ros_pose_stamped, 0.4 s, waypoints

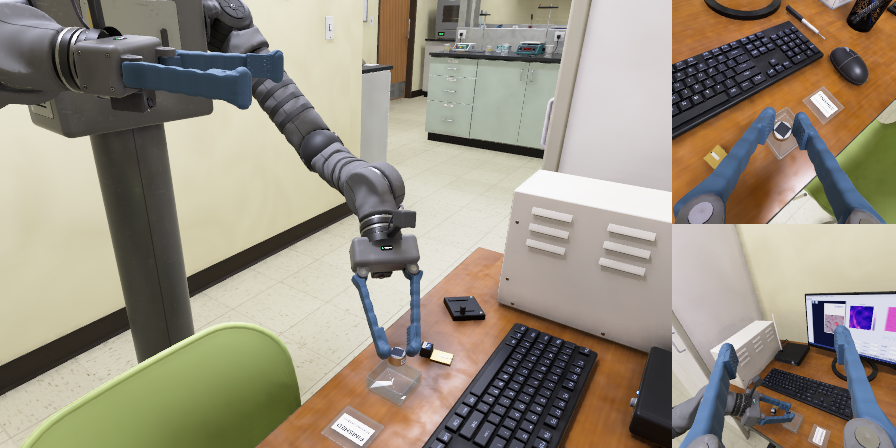R 615 -141 1177, 81 58 -7, 58 -81 -4, 124. L 710 1 807, 57 -49 -66, -65 -76 0, 24. Camera 998 -458 1232, -60 69 -40, 75 66 0
right_pose: {position: {x: 0.6150, y: -0.1411, z: 1.1766}, orientation: {x: -0.700, y: -0.211, z: -0.645, w: 0.222}}
right_gripper: {position: 0.1240}
left_pose: {position: {x: 0.7098, y: 0.0010, z: 0.8072}, orientation: {x: 0.854, y: -0.318, z: 0.386, w: 0.144}}
left_gripper: {position: 0.0235}

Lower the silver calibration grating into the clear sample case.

right_pose: {position: {x: 0.6150, y: -0.1412, z: 1.1765}, orientation: {x: -0.700, y: -0.211, z: -0.645, w: 0.222}}
left_pose: {position: {x: 0.7106, y: -0.0052, z: 0.8068}, orientation: {x: 0.853, y: -0.320, z: 0.386, w: 0.146}}
left_gripper: {position: 0.0188}
